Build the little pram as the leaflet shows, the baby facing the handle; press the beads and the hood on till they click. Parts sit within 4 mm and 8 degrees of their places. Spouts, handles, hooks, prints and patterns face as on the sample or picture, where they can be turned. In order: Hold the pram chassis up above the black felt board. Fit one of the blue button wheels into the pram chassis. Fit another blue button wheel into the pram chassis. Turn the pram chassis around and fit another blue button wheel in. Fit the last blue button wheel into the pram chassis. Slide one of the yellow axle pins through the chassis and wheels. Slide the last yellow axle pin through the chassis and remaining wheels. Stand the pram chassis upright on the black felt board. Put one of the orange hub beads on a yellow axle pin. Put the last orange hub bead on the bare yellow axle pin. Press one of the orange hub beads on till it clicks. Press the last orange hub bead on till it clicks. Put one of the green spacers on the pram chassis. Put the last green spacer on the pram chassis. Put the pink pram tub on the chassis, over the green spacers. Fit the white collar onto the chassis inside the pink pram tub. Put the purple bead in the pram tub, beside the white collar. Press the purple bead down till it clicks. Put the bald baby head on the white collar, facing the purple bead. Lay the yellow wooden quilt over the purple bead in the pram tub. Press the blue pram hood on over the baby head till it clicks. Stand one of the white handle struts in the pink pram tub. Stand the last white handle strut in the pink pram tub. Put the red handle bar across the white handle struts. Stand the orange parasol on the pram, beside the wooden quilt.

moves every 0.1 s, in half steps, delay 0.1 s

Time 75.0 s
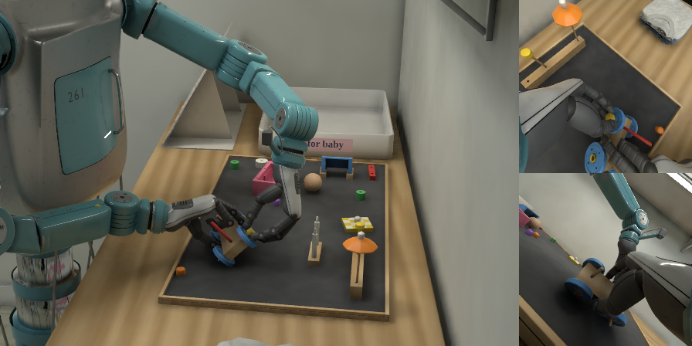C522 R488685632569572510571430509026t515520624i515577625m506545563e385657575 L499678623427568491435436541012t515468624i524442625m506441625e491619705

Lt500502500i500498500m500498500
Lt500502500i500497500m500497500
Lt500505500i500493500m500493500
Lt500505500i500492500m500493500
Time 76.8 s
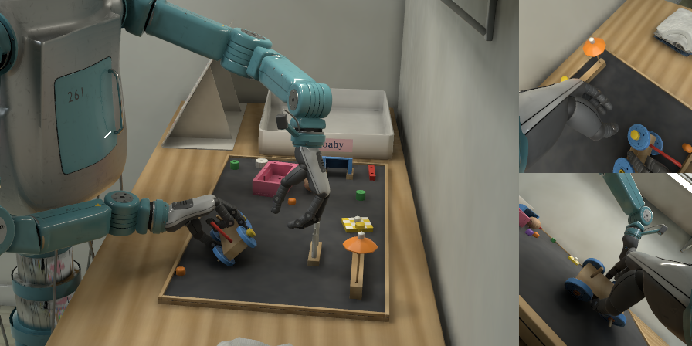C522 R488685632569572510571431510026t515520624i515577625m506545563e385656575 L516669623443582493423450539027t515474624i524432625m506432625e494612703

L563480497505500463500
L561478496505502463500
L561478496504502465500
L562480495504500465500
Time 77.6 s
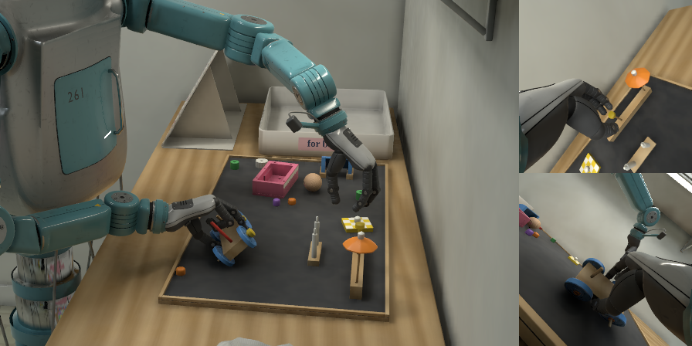C522 R488685632569572510571430509026t515520624i515577625m506545563e385657575 L546662622494600499408495538027t515474624i524432625m506432625e496603698

L524524498502500484500
L509522499
L502514501
L500506500
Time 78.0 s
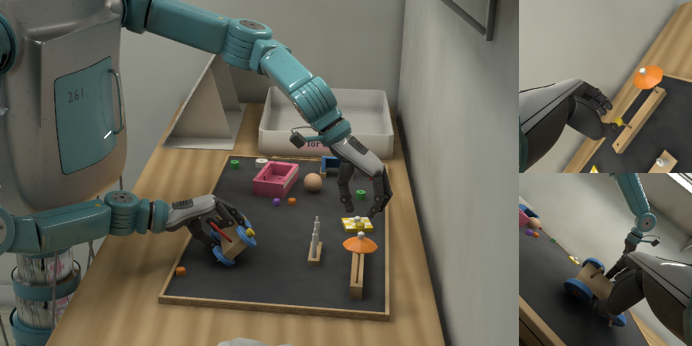C522 R488685632569572510571430509026t515520624i515577625m506545563e385657575 L550665622501600500408501538027t515474624i524432625m506432625e495605697

hold
hold
hold
L500514500499500502500
L498528499
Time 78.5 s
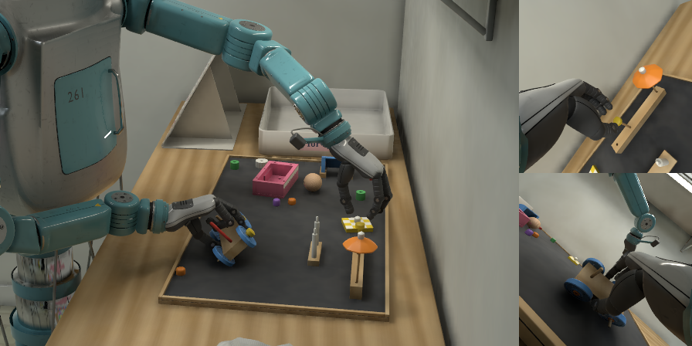C522 R488685632569572510571430509026t515520624i515577625m506545563e385657575 L550667622501600500408501538027t515474624i524432625m506432625e494606696

L498532499
L500526500e496506492
L500516500
hold
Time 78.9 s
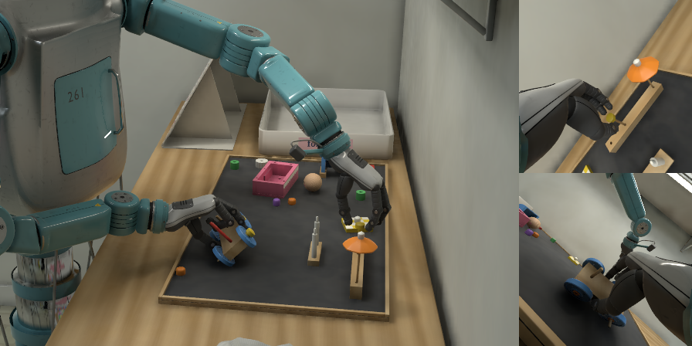C522 R488685632569572510571430509026t515520624i515577625m506545563e385656575 L549672622500600500408500538027t515474624i524432625m506432625e494608695

hold
Lt500497500i500502500m501503500
Lt500495500i500504500m501505500
Li500504500m500505500
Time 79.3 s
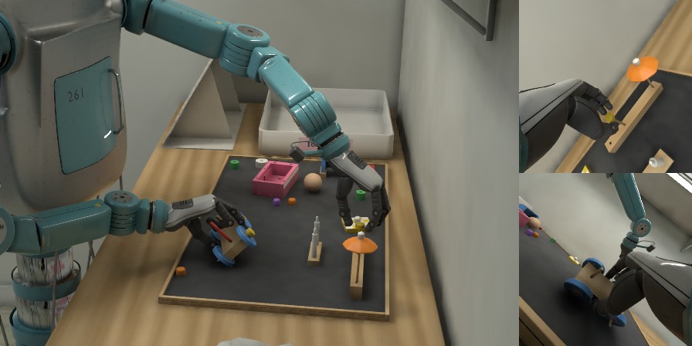C522 R488685632569572510571430509026t515520624i515577625m506545563e385656575 L549672622500600500408500538023t515472624i524434625m507434626e494608695

Lt500496500i500505500m500506500
Lt500496500i500505500m500506500
Li500505500m500506500
Lt500501500i500505500m500501499
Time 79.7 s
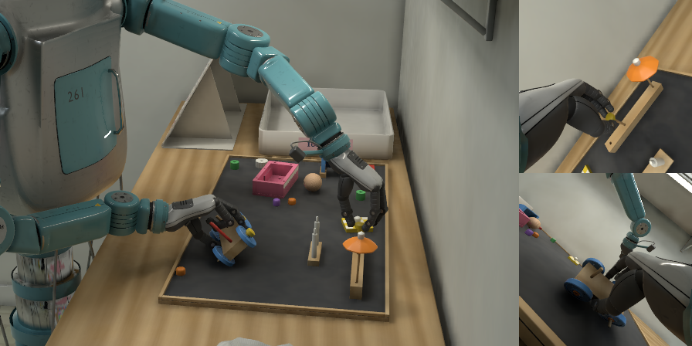C522 R488685632569572510571430509026t515520624i515577625m506545563e385656575 L549672622500600500408500538014t515468624i524439625m507440626e494608695

Li500505500m500500499
Li500505500
Lt500497500i499500500m500501500
Lt501492498i499501499m500503499
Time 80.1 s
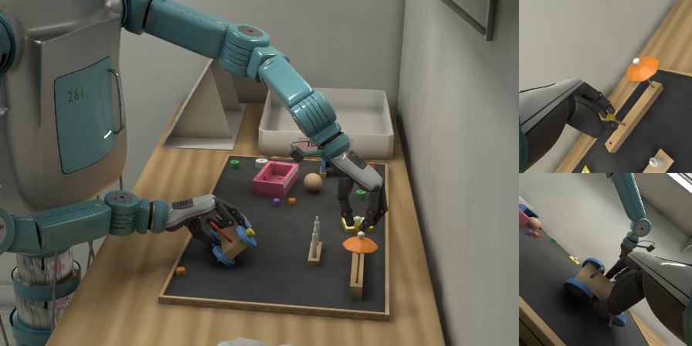C522 R488685632569572510571430509026t515520624i515577625m506545563e385656575 L549672622500600500408500538013t515470624i524444626m507440625e494608695

Lt501493498
hold
Lt500494499i499503499m499504499
hold
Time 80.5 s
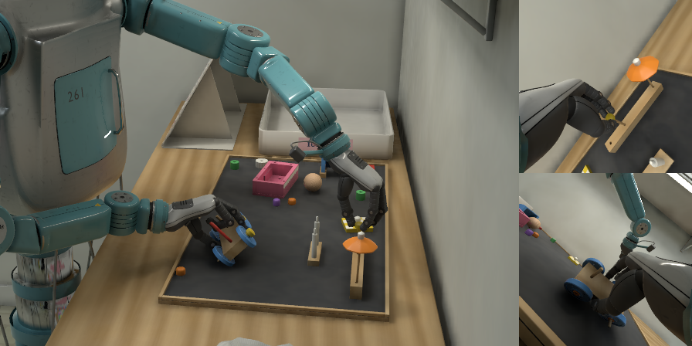C522 R488685632569572510571430509026t515520624i515577625m506545563e385656575 L549672622500600500408500538011t515468624i524443625m507441625e494608695

hold
L500490500
L500474500
L499454502501500503500
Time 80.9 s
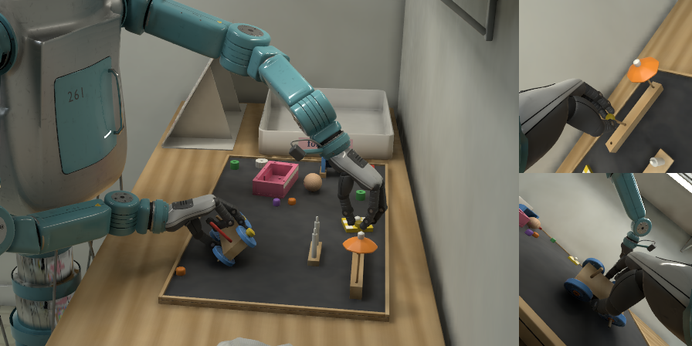C522 R488685632569572510571430509026t515520624i515577625m506545563e385656575 L549670622500600500408500538011t515468624i523443625m506441626e494607696

L497440503501500504500
L487438512497500514500
L476446525497500525500
L467466533497500533500t500493498i500503499m500504498
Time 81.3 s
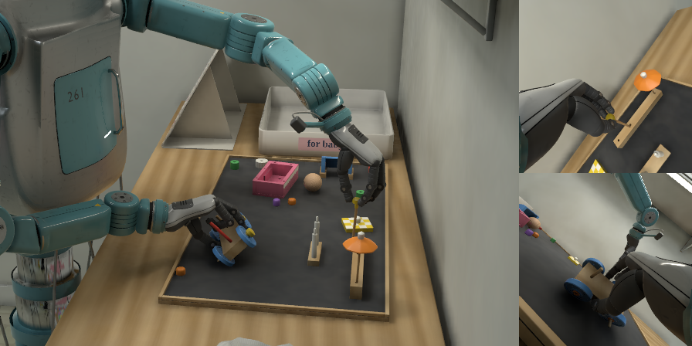C522 R488685632569572510571430509026t515520624i515577625m506545563e385656575 L546657625490600499408492538011t515468624i523443625m506441626e497601701

L462486533496500535500t500492498i500504499
L462500535495500537500t500491497m500505497e506498532
L464504536497500537500t500490497
L463504538497500537500
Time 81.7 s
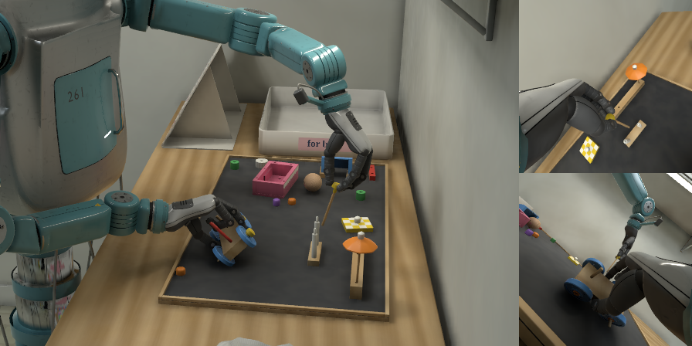C522 R488685632569572510571430509026t515520624i515576625m506545563e385656575 L538656631468595496412472539010t515467624i524444625m506441625e498600707

L461506537497500537500t500491497i499504498
L461508537495500537500t500492497m500505498
L462508535495500537500t500495498i499502499m500504498
L458508534497500537500m500504499
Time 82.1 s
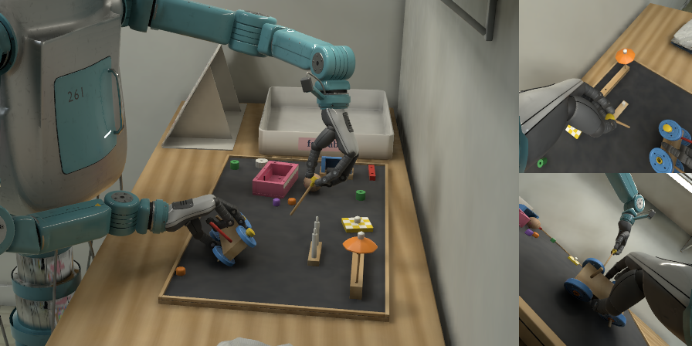C522 R488685632569572510571430509026t515520624i515576625m506545563e385656575 L528656639444582493423451540010t515467624i524444625m506441625e497603713

L456512533498498535500t500494499
L456520522497500526500
Rt502517497i502477495 L460526511498500516500
L471522502
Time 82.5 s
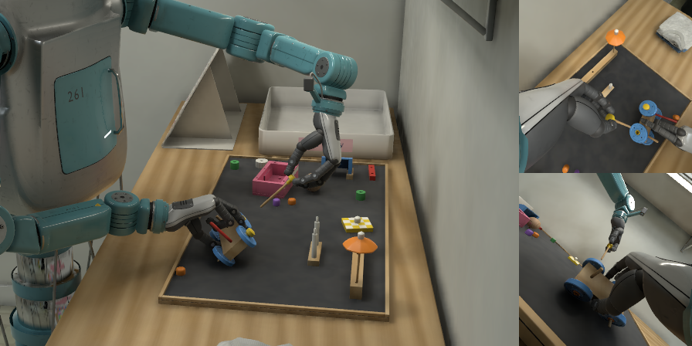C522 R488685632569572510571430509026t515520624i515576625m506545563e385656575 L517660645426567491436435541011t515468624i524444625m506441625e496608719

L483516500
hold
hold
hold
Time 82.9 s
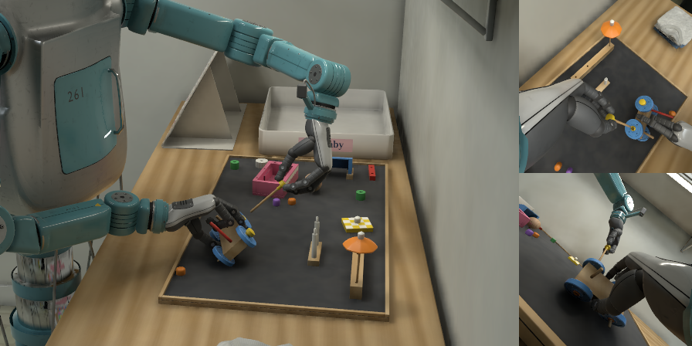C522 R488685632569572510571430510026t515519624i515576625m506545563e385656575 L515662645426566491436434541011t515468624i524444625m506441625e495610720

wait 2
L496502499
L494504498501502498500
L488508498501502496500
L484508496502502494500
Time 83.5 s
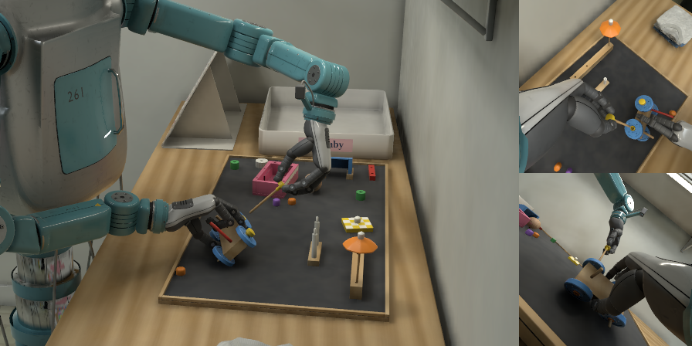C522 R488685632569572510571430510026t515519624i515576625m506545563e385656575 L514662644426567492436435541011t515468624i524444625m506441625e495610720

L486510497e502494505
L488512498e501498503
L484514496502500501500
L480518497
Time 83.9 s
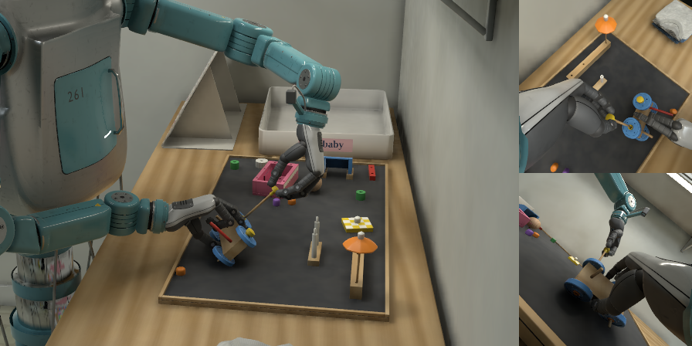C522 R488685632569572510571430510026t515519624i515576625m506545563e385656575 L510665644428569494435436541011t515468624i524444625m506441625e495610721

L475524497
L472528496
L470530495
L470528495
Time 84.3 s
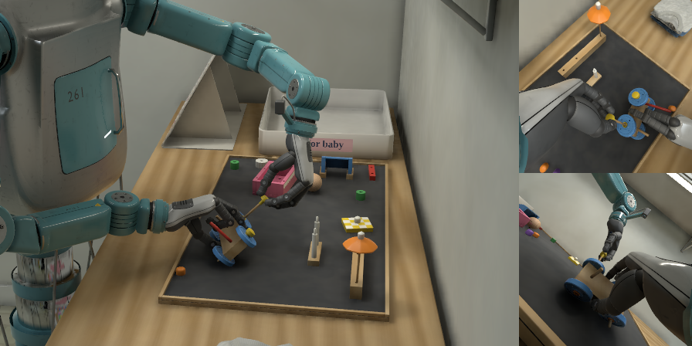C522 R488685632569572510571430510026t515519624i515576625m506545563e385656575 L504671643428569494435435540011t515468624i524444625m506441625e494613723

L470528495
L471528498
L475522497
L484516498
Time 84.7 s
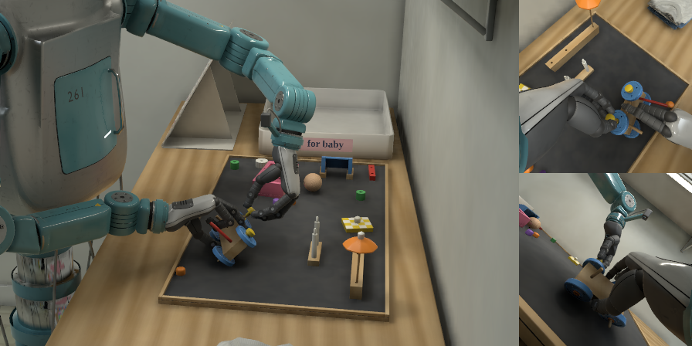C522 R488685632569572510571430510026t515519624i515576625m506545563e385656575 L498676642428569494435435540011t515468624i524444625m506441625e492617724

L490510498
L494508498t500495499i500501500
Lt500498500m500501500
Lt500501500i500499500m500499500
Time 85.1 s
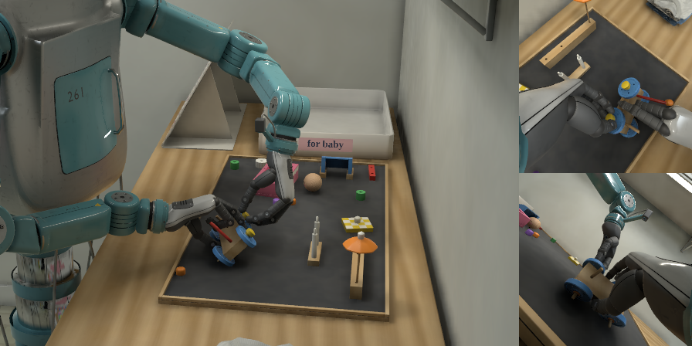C522 R488685632569572510571430510026t515519624i515576625m506545563e385656575 L497678642428569494435435540011t514469625i524444625m506441625e492618724

Lt500501500m500498500
Lt500502500i500498500m500498500
Lt500502500i500497500m500497500
Lt500505500i500492500m500494500
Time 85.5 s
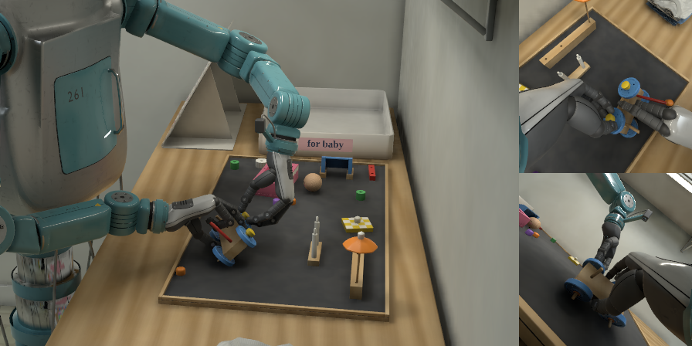C522 R488685632569572510571430510026t515519624i515576625m506545563e385656575 L497678642428569494435435540015t514470625i524442625m506439626e492618724

Li500491500m500494500
Lt501502500
Lm500498500
L500500500
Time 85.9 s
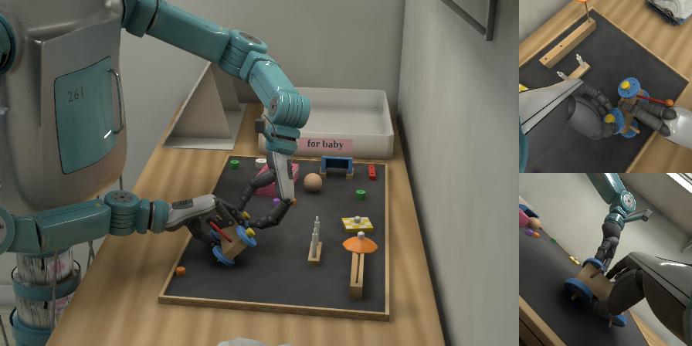C522 R488685632569572510571430510026t515519624i515576625m506545563e385656575 L497678642428569494435435540027t515474625i524433625m506432626e492618724

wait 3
L508492501
L518484504499502497500
L526474511495506492500
L529470521489512483500
R503506499500500506500 L522474527485518477500
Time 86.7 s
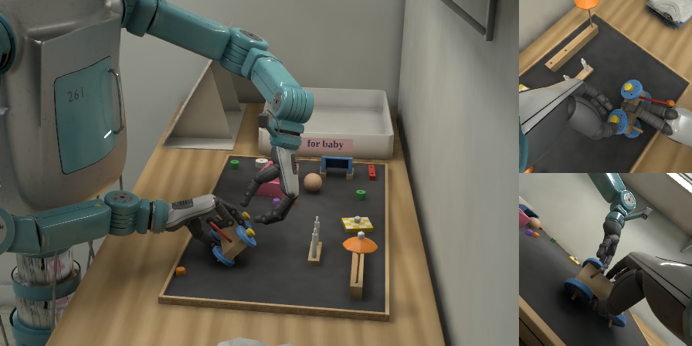C522 R488685632569572510571430510026t515519624i515576625m506545563e385656575 L500675643429571494434438543027t515474625i524433625m506432626e492616725

R507508498499502515500 L511484527485520477500
R511510500496502522500 L505490527485522476500
R513512500495500530500 L505490527485524476500
R515512499496500535500 L505490527487524476500
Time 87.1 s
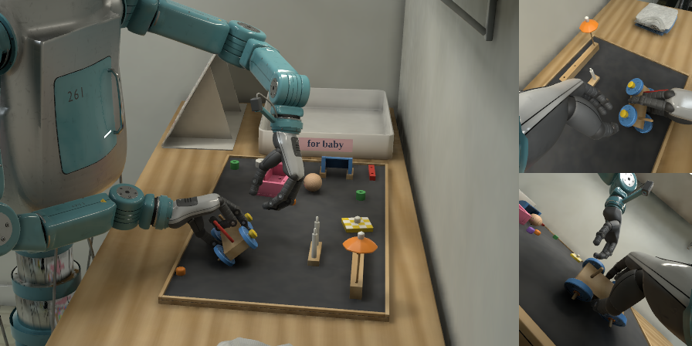C522 R489686632560579509579439510026t515520624i515577625m506545563e391655573 L504671650444583495433458561027t515474625i524433625m506432626e490613737

R515512501495500537500 L504490529489524477500
R513510500495500538500 L504492529490524475500e489484541
R513510500495500538500 L502492529490524475500
R513510500495500537500 L503490527492526476500
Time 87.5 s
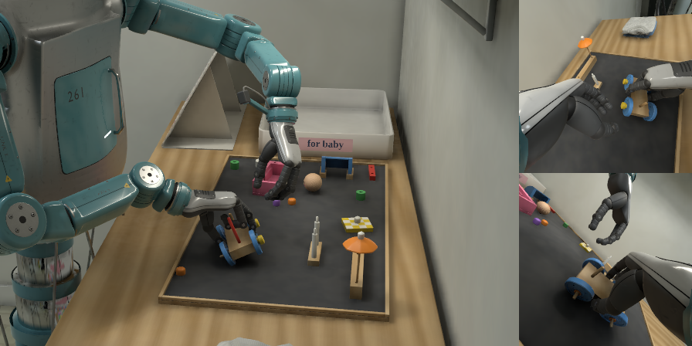C522 R492687633538592506592462512026t515520624i515577625m506545563e404650572 L505669656460591497439476575027t515474625i524433625m506432626e488611746

R513510500495500537500 L503490527494526476500
R511510500495500537500 L502492529494526476500
R511510500496500535500 L504492529496526477500
R508508501497500526500e542478509 L504492529496526477500
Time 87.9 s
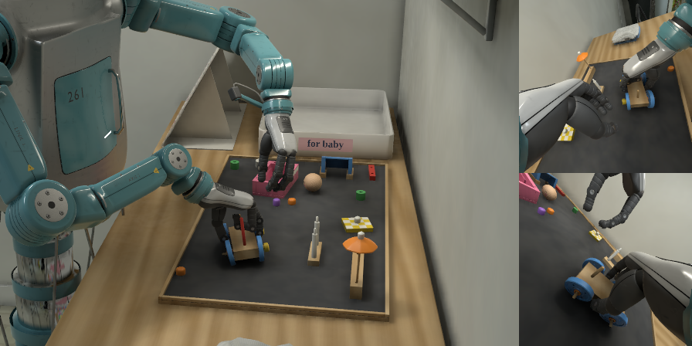C522 R494688633513599503598487512026t515519624i515576625m506545563e416645574 L506667662476597498452490587027t515474625i524433625m506432626e484608754

R504506499498500516500 L503492527497528478500
R502504501499500508500 L503492527499528478500
R500504500t500519496 L504492525499526478500
R498504499499500502500 L503494520500520483500
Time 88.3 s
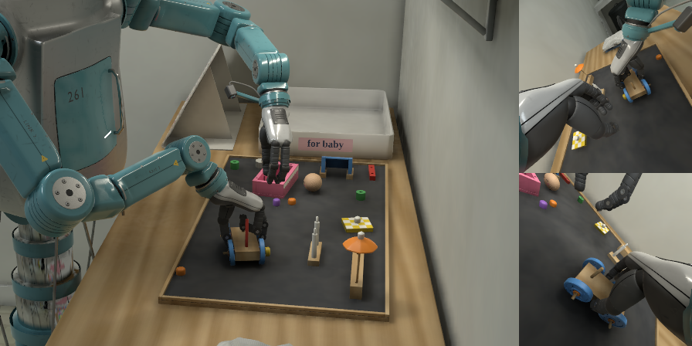C522 R495689633502600502599497513027t515518625i515575625m506545563e420643575 L508665668493600500470498595027t515474625i524433625m506432626e481606759

Rt500515497i502484497 L502496513502512490500
Rt500505499i501494499 L500498506501506496500
Rt500499500i500501500 L499500502501502498500
hold
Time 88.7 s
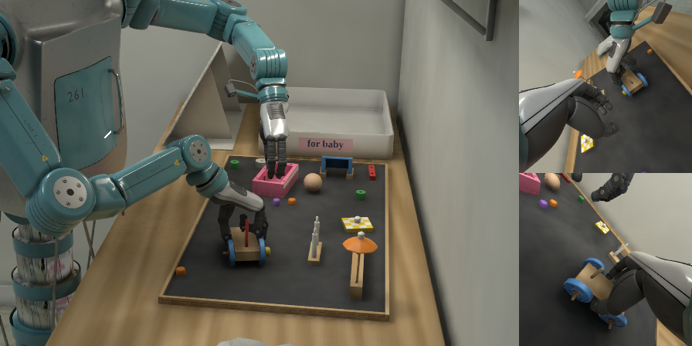C522 R495689633502600502599498513028t515517624i515576625m506545563e420643575 L508665671500600500478500597027t515474625i524433625m506432626e480605761

Rt501498500i500502500
Rt500498500i500502500
Rt500493500i500505500m500499502
Rt500495500i500505500m500499505
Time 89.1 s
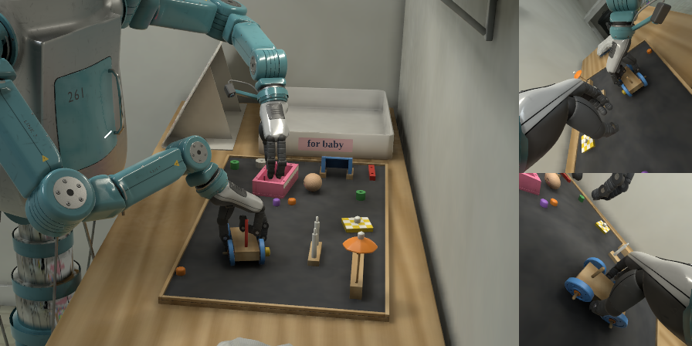C522 R494689633502600502599498513032t515515625i515579625m506545563e419643575 L508665671501600500478500597027t515474625i524433625m506432626e480605761

Rm500500506
Ri500500501m500500506
Rt500501500m500500506
Rm500499505
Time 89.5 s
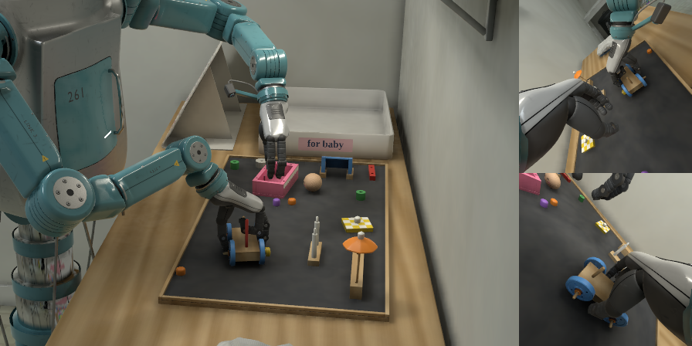C522 R494689633502600502599498513038t515511625i514583625m506545570e419643575 L508665671500600500478500597027t515474625i524433625m506432626e480605761

Ri501500500
hold
Rm500500501
hold
R500490500
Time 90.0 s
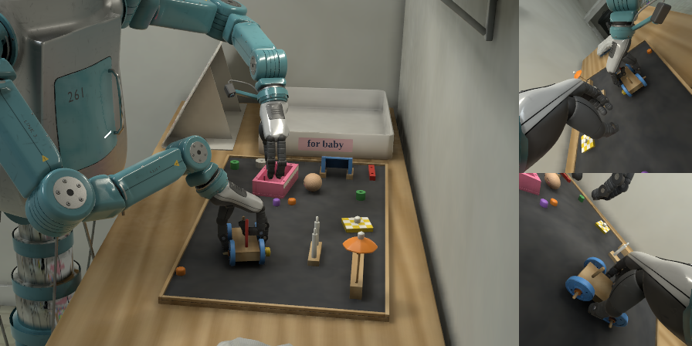C522 R494689633502600502599498513036t515512625i515582626m506544574e419643575 L508665671500600500478500597027t515474625i524433625m506432626e480605761

R500476500
R500458500
R500442500
R500436500
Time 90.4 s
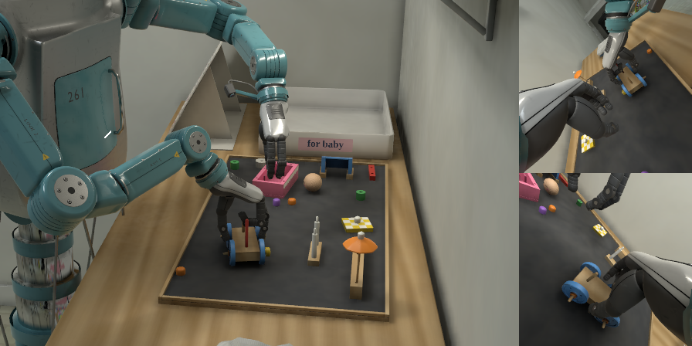C522 R494681633502600502599498513036t515512625i515582626m506544574e421641574 L508665671500600500478500597027t515474625i524433625m506432626e480605761

R500438500
R502450501
R500466500
R500482500
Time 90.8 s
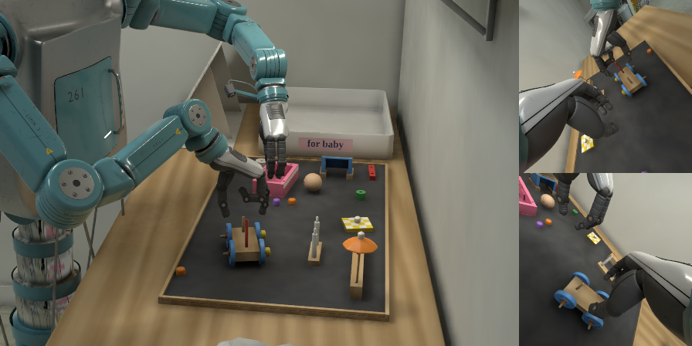C522 R494670633502600502599498513036t515512625i515582626m506544574e424638573 L508665671500600500478500597027t515474625i524433625m506432626e480605761

hold
hold
hold
B500500504
B500500514
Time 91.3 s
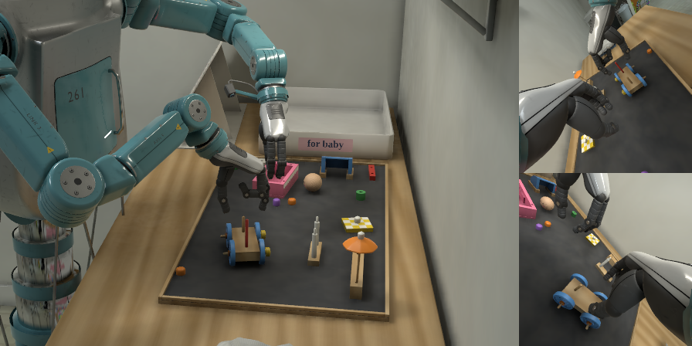C522 R495669633502600502599498513036t515512625i515582626m506544574e425638573 L508665671500600500477500597027t515474625i524433625m506432626e480605761

B500500528
B500500542
B501500554
B501501563
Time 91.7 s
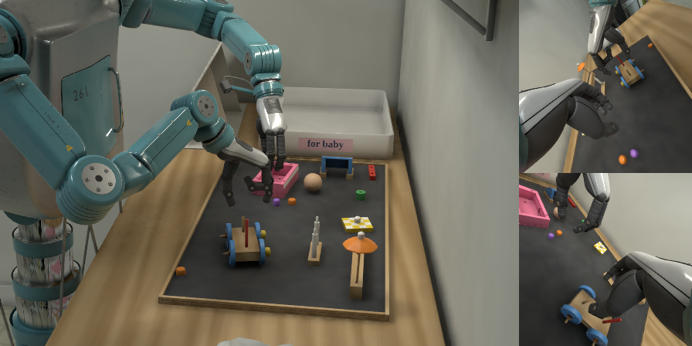C522 R498669646501600502597498525036t515512625i515582626m506544574e436638578 L507665686500600500465500594027t515474625i524433625m506432626e468605772

B501501568
B500500570
L500500500 B500500570
B500500566
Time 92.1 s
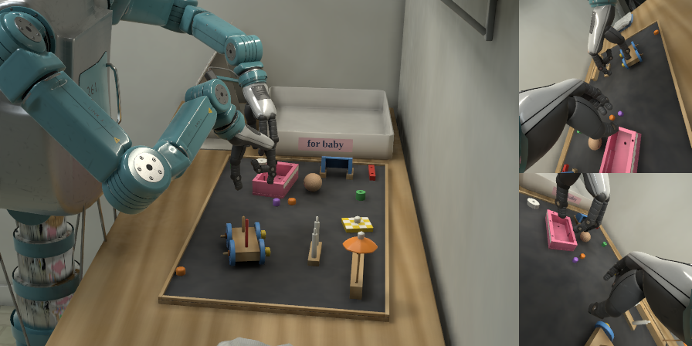C522 R499669671501600502589498545036t515512625i515582626m506544574e453638591 L500665711500600500446500584027t515474625i524433625m506432626e443605787

B501500559
B501501548
B500501536
B500500522
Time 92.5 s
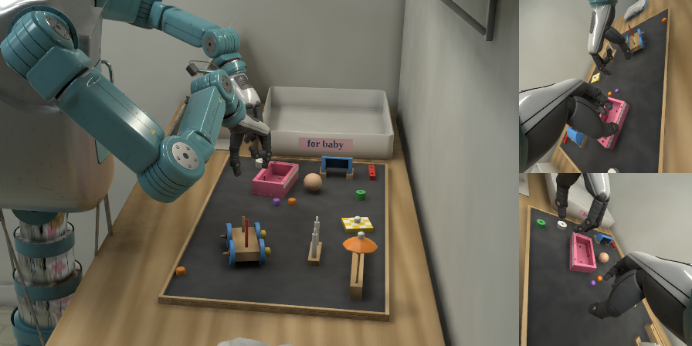C522 R497669688501600502581498558036t515512625i515582626m506544574e464638602 L491665728500600500434500575027t515474625i524433625m506432626e424605794

hold
hold
hold
hold
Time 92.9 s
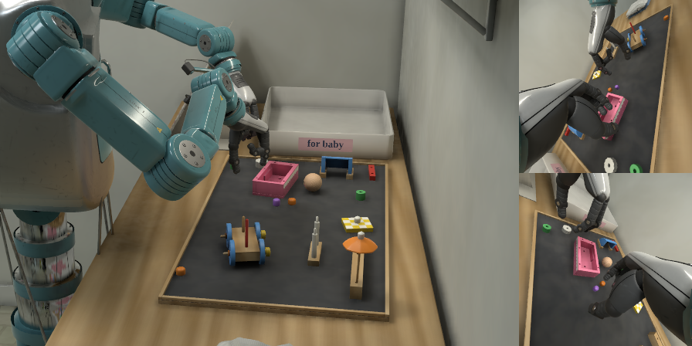C522 R497669689501600502580498559036t515512625i515582626m506544574e465638603 L491665729500600500433500574027t515474625i524433625m506432626e422605794

hold
E490498
E465492
E433485
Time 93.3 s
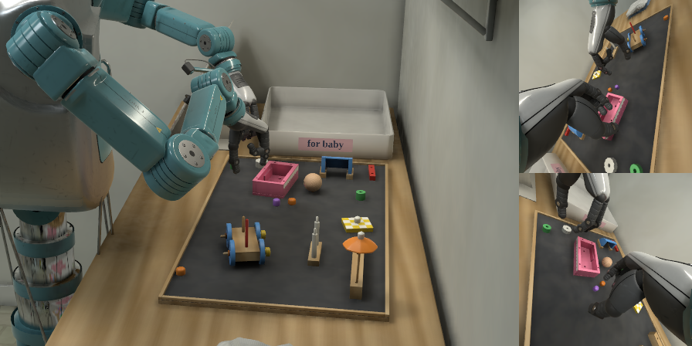C522 R497669689501600502580498559036t515512625i515582626m506544574e465638603 L491665729500600500433500574027t515474625i524433625m506432626e422605794

E403478
E387474
E389475
E408479
